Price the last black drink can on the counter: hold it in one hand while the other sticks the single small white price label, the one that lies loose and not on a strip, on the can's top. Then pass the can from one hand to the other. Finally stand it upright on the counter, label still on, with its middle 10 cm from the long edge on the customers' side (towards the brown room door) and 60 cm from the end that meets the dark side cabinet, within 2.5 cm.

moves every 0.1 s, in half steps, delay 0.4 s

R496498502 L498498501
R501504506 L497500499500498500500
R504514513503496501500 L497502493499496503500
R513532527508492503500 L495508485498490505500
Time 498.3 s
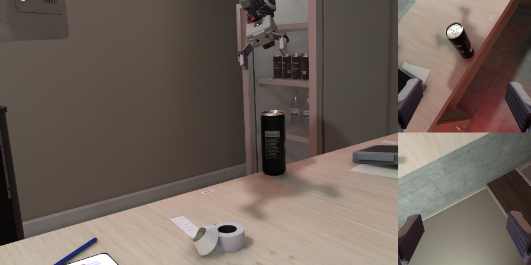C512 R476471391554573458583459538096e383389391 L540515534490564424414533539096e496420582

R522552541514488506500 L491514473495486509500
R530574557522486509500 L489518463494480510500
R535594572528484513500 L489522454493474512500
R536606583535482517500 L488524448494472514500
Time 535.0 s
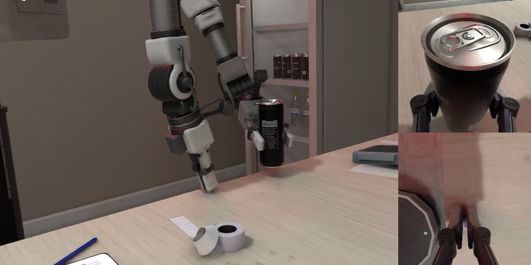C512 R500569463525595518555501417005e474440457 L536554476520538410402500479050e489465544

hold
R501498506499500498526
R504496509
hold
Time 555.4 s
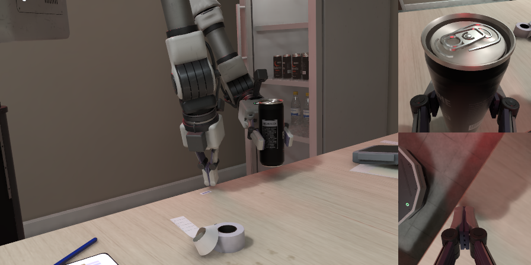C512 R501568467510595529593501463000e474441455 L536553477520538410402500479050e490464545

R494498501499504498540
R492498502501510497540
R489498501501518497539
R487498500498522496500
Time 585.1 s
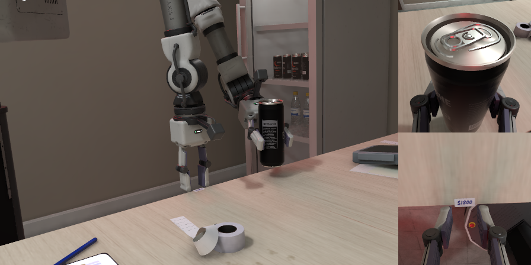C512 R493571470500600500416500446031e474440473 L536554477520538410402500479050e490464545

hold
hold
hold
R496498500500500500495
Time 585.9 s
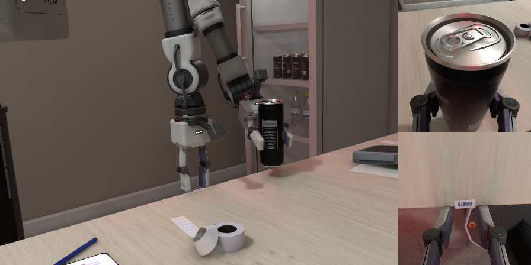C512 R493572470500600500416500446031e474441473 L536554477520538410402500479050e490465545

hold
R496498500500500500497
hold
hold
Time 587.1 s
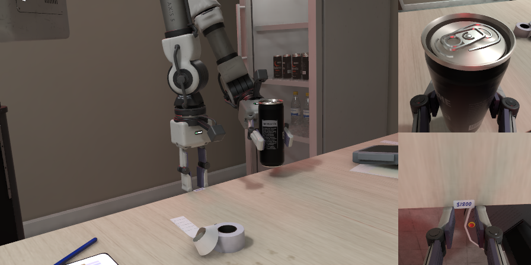C512 R493572470499600500416500446025e474441473 L536554477520538410402500479050e490465545

R518434491500440500500
R522428490500434500500
R523426489500432500500
R523428489500432500500
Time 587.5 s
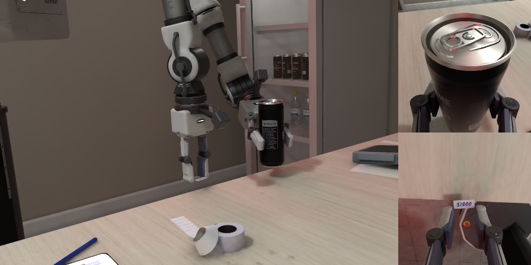C512 R494565469500600500423500436025e473435473 L536554477520538410402500479050e490464545

R523430489500432500500
R523430489500432500500
R524428490500430500500
R524428490500432500500
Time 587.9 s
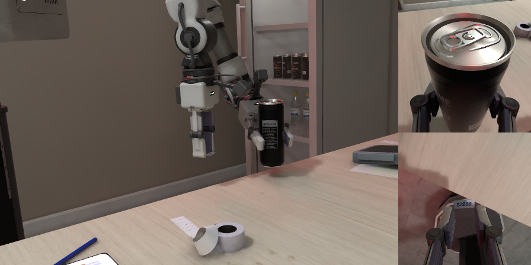C512 R499551467500600500458500409025e471424474 L536554477520538410402500479050e490465545

R524430490500432500500
R530436494500434500500
R536446500500434500500
R543462510500438500500
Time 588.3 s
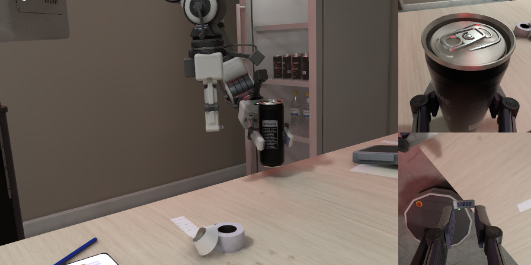C512 R504538465500600500503500400025e468414473 L536554477520538410402500479050e490465545

R546476518500440500500
R552488526500442500500
R556496528500444500500
R558498532500444500500
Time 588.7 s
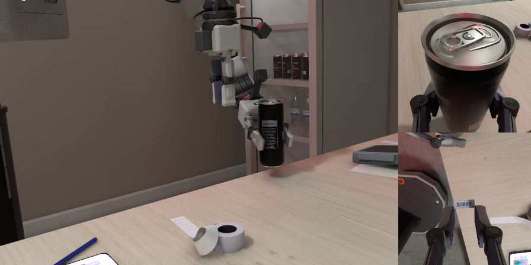C512 R511526464500600500546500411025e465408472 L536554477520538410402500479050e490465545

R558498532499444498500
R556498533499446498500
R552502528501450497500
R536510520502466499500
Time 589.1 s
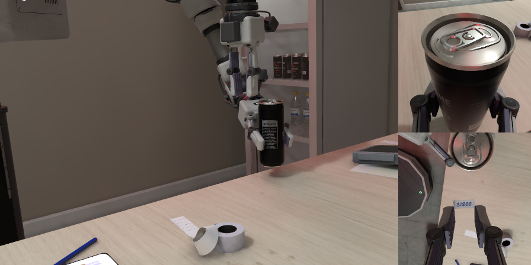C512 R522524468499600500576501435025e467411474 L536554477520538410402500479050e490464545

R519518511501480497500
R504516505
hold
hold
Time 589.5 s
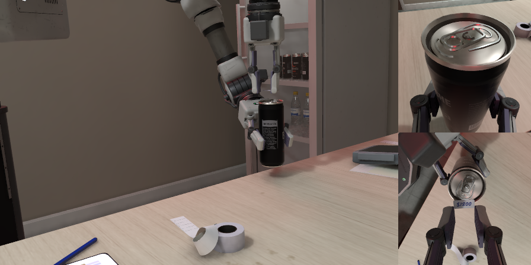C512 R533524474499600500594501466025e470420475 L536554477520538410402500479050e490464545

hold
hold
R495504504
R495510507
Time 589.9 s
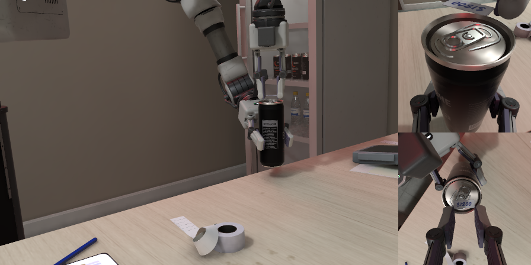C512 R535527475500600500596500471025e471424475 L536554477520538410402500479050e490464545

R494514505
R495512503
R496508500
R496504502
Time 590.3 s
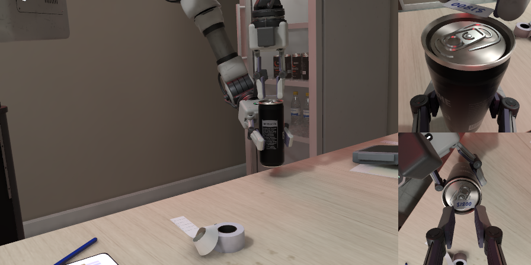C512 R535528475500600500596500471025e471424475 L536554477520538410402500479050e490464545

R496502502500500500500
hold
hold
R497500499500500500506
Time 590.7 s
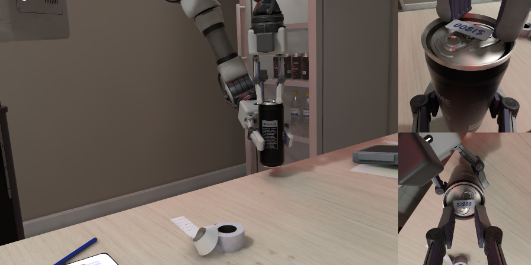C512 R534530476500600500596500471025e471426476 L536554477520538410402500479050e490464545

hold
hold
hold
R496498502
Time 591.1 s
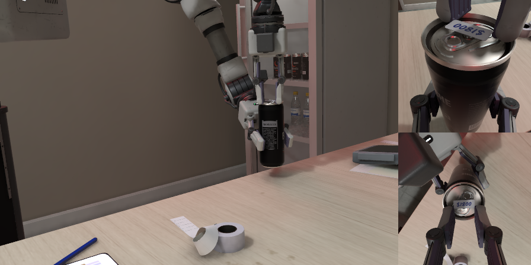C512 R534530476500600500596500471025e471426476 L536554477520538410402500479050e490465545

R496494502
R496490506
R499490512
R501492515
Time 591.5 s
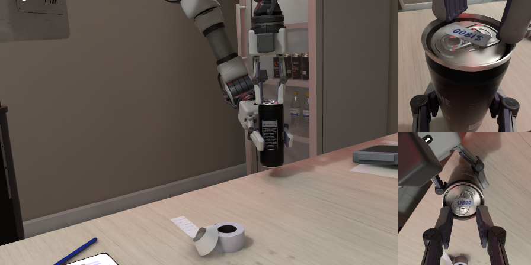C512 R534530476500600500596500471031e471426475 L536554477520538410402500479050e489465545

R502494513
R500496509
R498498505
hold
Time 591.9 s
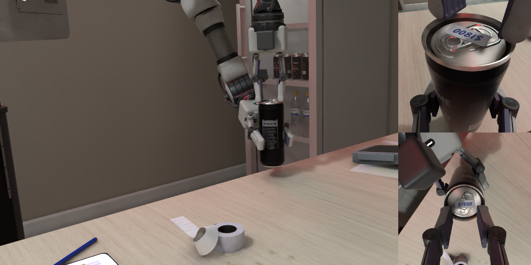C512 R534529477500600500596500471031e471426476 L536553477520538410402500479050e490464545

hold
hold
R497498504500500500469
R498500505
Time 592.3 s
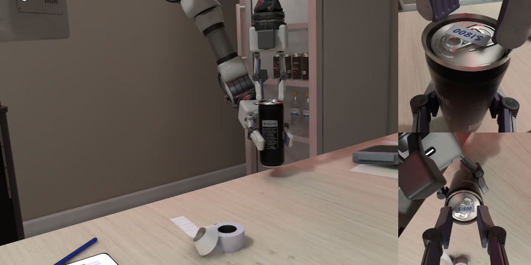C512 R535529479500600500596500471031e471426477 L536554477520538410402500479050e490464545

R497502504
R496506502
R497508499
R498508501
R498506501
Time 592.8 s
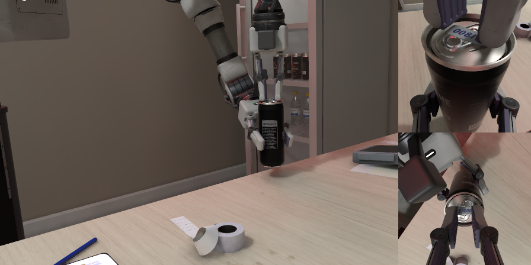C512 R535529479500600500596500471006e471427477 L536554477520538410402500479050e490464545

hold
R496504500
hold
hold
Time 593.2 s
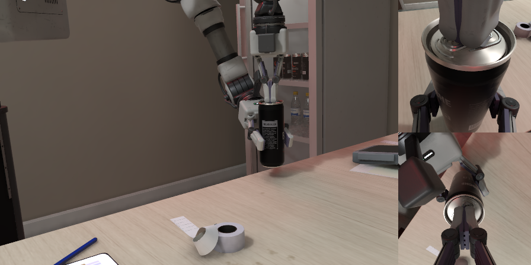C512 R535530479500600500596500470000e472428477 L536554477520538410402500479050e490465545

R496506500
R496510502
hold
R496506502
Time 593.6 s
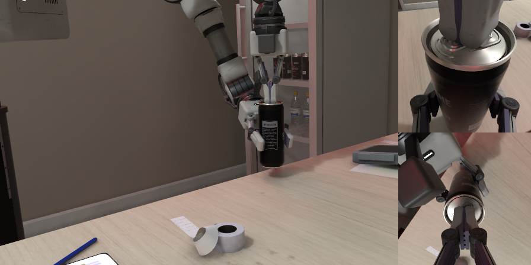C512 R535531479500600500596500471000e472428477 L536554477520538410402500479050e489465545

R496498500
R494488501
R496478500
R496468502
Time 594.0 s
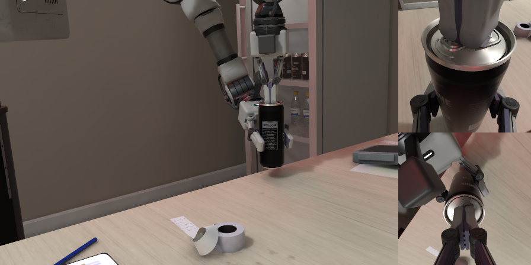C512 R535531479500600500596500470000e472429477 L536554477519538410402499479050e489465545

R498462501
R496464502
R496476500
hold
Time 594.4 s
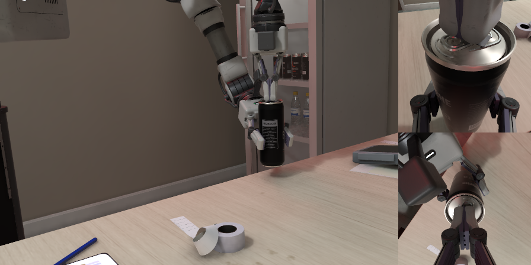C512 R535529479500600500596500471000e471427478 L536553477520538410402500479050e490464545

hold
hold
hold
R496496502
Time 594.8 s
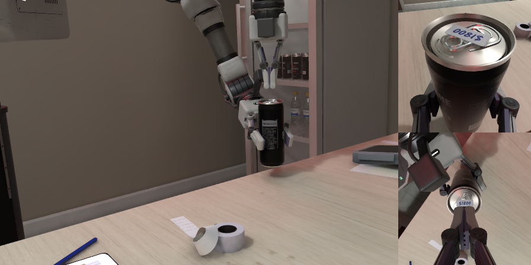C512 R535523479500600500596500471000e470423478 L536554477520538410402500479050e490464545

hold
hold
hold
R500498487494504492540
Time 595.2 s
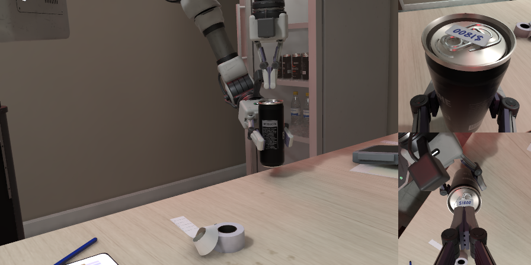C512 R535523479500600500596500471000e470423478 L536554477520538410402500479050e490464545

R504500476487506482540
R506500466482508476540
R507500463480506472540
R508502461483500468540
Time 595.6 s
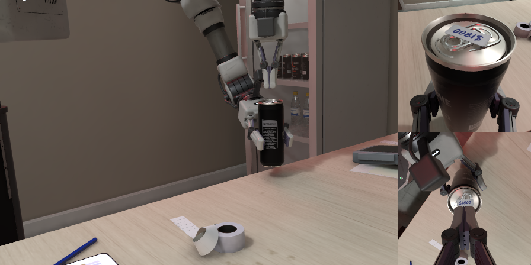C512 R535523479500600500596500470000e470423478 L536554477520538410402500479050e490464545

R510504462486494467540
R509506463492490466524
R508506465499488465500
R503508470505488464500
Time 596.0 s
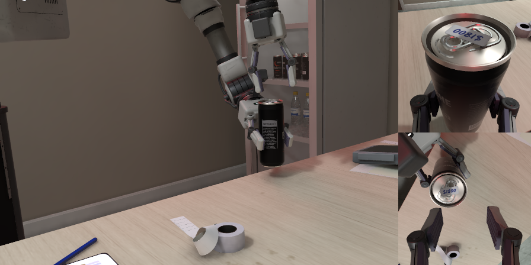C512 R537523473516598488593481467062e468419480 L536554477520538410402500479050e490464545

R501508475511490463500
R501510479517498463500
R500510482526504463500
R498512487543508470500
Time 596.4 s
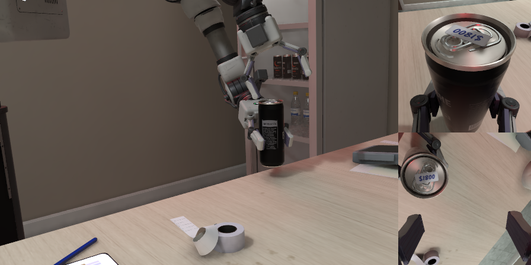C512 R539525466538591486588459474096e467415479 L536554477520538410402500479050e490464545

R496512495558508478500
R494512501572506488500
R492514506585500497500
R489516510591488505500
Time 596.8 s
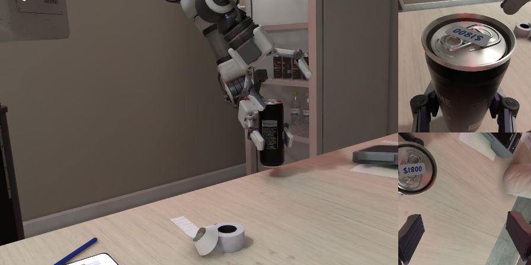C512 R540527462559580498576443468096e468415471 L536554477520538410402500479050e490464545

R484518512582472514500
R480518514565456520500
R478518515540442523500
R478518515515436522500
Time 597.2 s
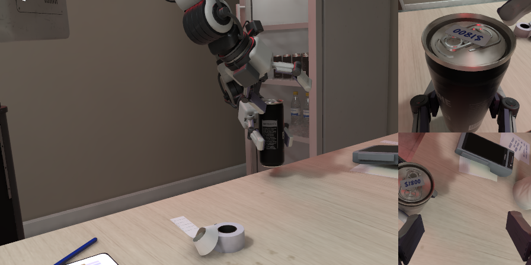C512 R540530462565568534571461441096e470420454 L536554477520538410402500479050e490464545

R478518515495434518500
R481518516485442516500
R489514519486464509500
R496512524
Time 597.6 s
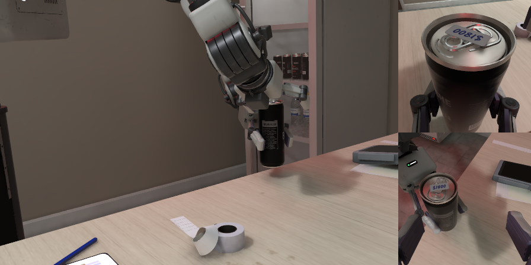C512 R536534465540554574590493457096e470437438 L536554476520538410402500479050e490464545

R501514539
R502518550
R503516556
R503510552
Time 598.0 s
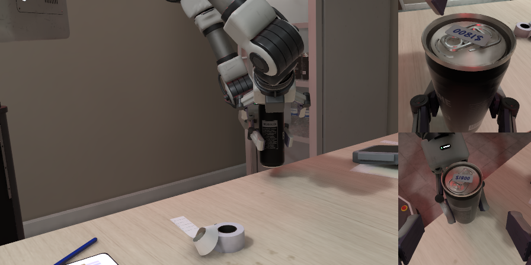C512 R534538467509562578599500488096e471450440 L536554476520538410402500479050e490464545

R503506543
R500502531
R499500516
hold
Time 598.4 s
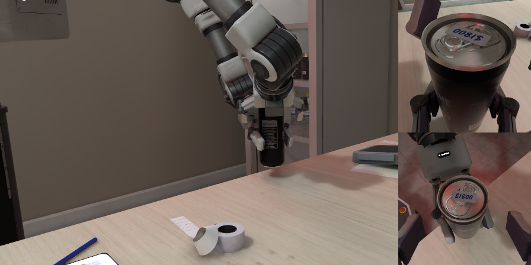C512 R535541476509562578599500488096e473453445 L536554477520538410402500479050e490464545

hold
hold
hold
R496498502500500500460
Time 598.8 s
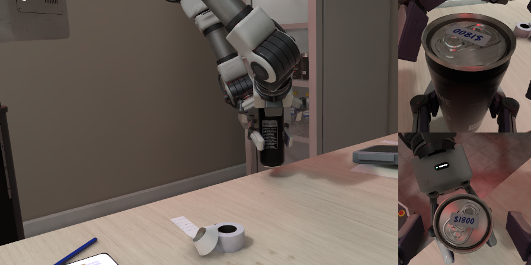C512 R536542482510562578599500488096e473453449 L536554477520538410402500479050e490464545

R496498502500500500460
R496498502500500500460
R496496502500500500460
R496496502500500500482
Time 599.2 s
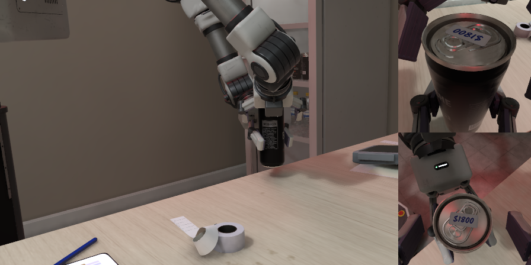C512 R536542481510562578599500488096e473453449 L536554477520538410402500479050e490464545

hold
hold
hold
L496498502500500500540
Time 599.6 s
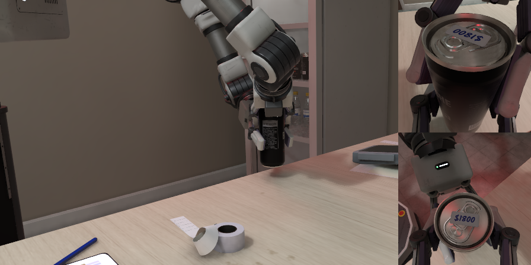C512 R536542481509562578599500488051e473453449 L536554477520538410402500479050e490464545

L496498502500500500540
L496498502500500500540
L496496502499500498526
hold
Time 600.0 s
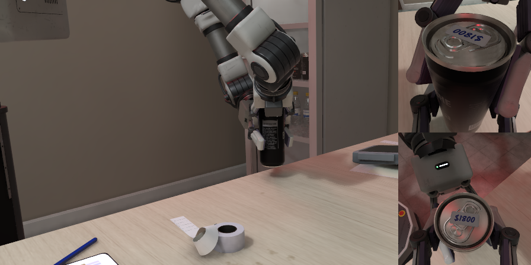C512 R536542481509562578599500488051e473453449 L536554477520538410402500479050e490464545

hold
hold
hold
R495496498 L495498504
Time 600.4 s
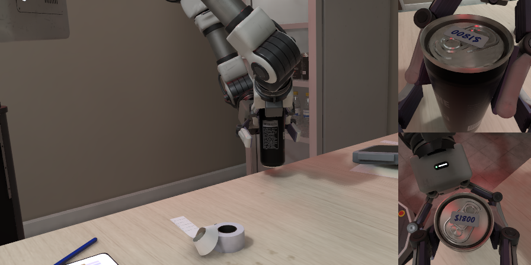C512 R536542482509562578599500488051e473454449 L536553477520538410402500479096e490464545

R493492486 L494498516
R491486467 L490498534
R485480441500504500500 L484496559503500501500
R478474417500510500500 L480490578
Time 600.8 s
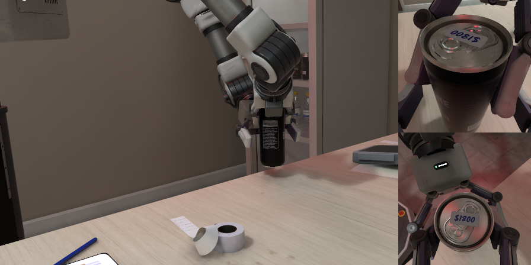C512 R536542482509562578599500488051e473454449 L536553477520538410402500479096e490464545

R470474401500522500500 L478478593510500502500
R463478391500534500500 L478466597515502504500
R457484383500548500500 L477452591523502507500
R451488377500560500500 L478446579528502507500
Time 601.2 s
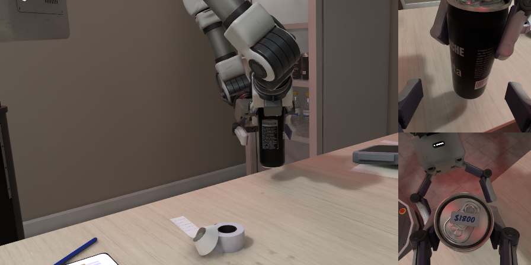C512 R534540473511562578599500486051e473451445 L534553484520539410402500478096e491462547

R450492373500564500500 L483454557522502505500
R449492371501566502500 L490468538517502503500
R449492371499566503500 L494484521
R450492373499568503500
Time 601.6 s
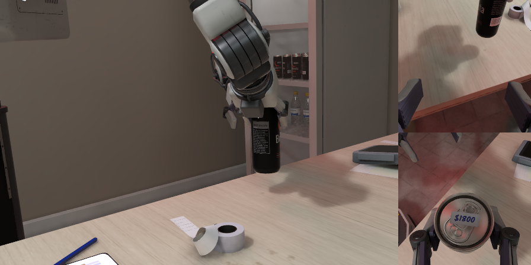C512 R527537452531561573592500461051e468440430 L531547502519549415402500478096e495448555

R450492373498568501500
R447492372500568500500
R446492370500568500500
R446492370500568500500
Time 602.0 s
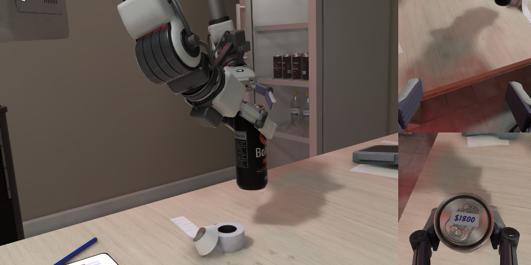C512 R518536427559561553567500425051e456431411 L529541509518557420402501479096e495435558

R448492370500568500500
R447490368500570500500
R447490368499570503500
R445490369499570503500
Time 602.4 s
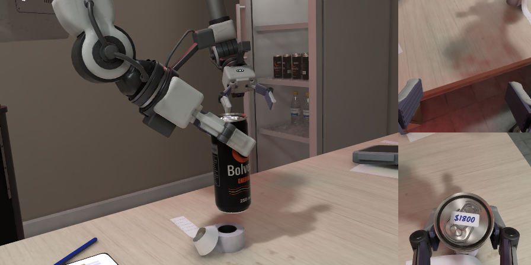C512 R508535402576561522528501404051e441427395 L529541508517557420402501479096e495435558

R445490369498568501500
R446490370497568499500
R446490370497568499500
R449498380498564501500
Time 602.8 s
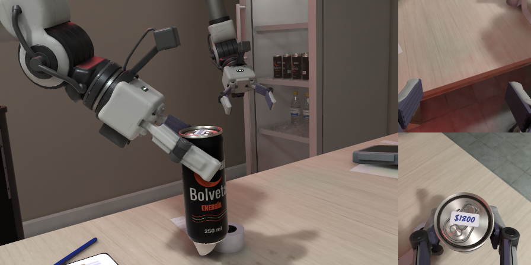C512 R498534376577562487483501402051e426427385 L529541508517557420402501479096e495435558

R462530412498548501500
R477562447498532501500
R491572478
R498560496
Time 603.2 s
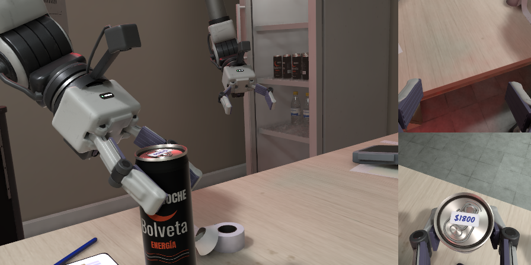C512 R488533351565562455443501418051e417428380 L529541508517557420402501479096e495435558

R499540503
R497524504
hold
hold
